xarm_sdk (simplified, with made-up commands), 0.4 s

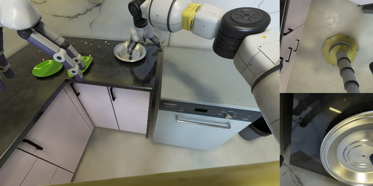R 1015 -117 921, 33 -14 -93, -8 98 -18, 202, tips 29 -117 235, 29 117 235, -29 116 235, -29 -116 235. L 496 284 1155, 0 0 -100, 10 -99 0, 202, tips 29 117 235, 29 -117 235, -29 -117 235, -29 117 235. Camera 149 -6 1427, 66 -6 -75, -9 -100 0
right.set_servo_cartesian([1015.3, -116.9, 921.5, -169.2, 18.2, -171.8])
right.set_gripper_position(850)
right.move_thumb(29.5, -116.7, 234.6)
right.move_index(29.5, 116.6, 234.6)
right.move_middle(-29.5, 116.4, 234.7)
right.move_ring(-29.5, -116.4, 234.7)
left.set_servo_cartesian([496.3, 283.5, 1155.4, 179.9, 0.1, 5.9])
left.set_gripper_position(850)
left.move_thumb(29.5, 116.8, 234.5)
left.move_index(29.5, -116.8, 234.6)
left.move_middle(-29.5, -116.8, 234.5)
left.move_ring(-29.5, 116.9, 234.5)

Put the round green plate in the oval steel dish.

right.set_servo_cartesian([946.2, -117.4, 920.2, -169.6, 16.8, -171.9])
right.move_thumb(29.5, -116.6, 234.7)
right.move_index(29.5, 116.3, 234.7)
right.move_middle(-29.5, 116.3, 234.7)
right.move_ring(-29.5, -116.3, 234.7)
left.set_servo_cartesian([496.1, 283.1, 1155.7, 180.0, 0.0, 5.9])
